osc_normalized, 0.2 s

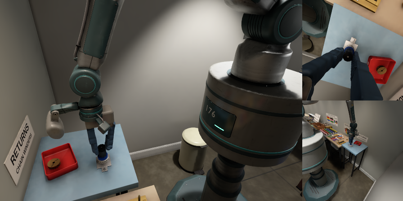R 558 -89 66, -1 0 -100, 100 3 -1, 25. Base. Camera 580 373 496, -36 -80 -49, -92 40 3

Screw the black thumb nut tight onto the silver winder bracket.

[-0.003, -0.018, 0.000, -0.014, 0.001, -0.396, 0.73, 0.000, 0.000, 0.000]
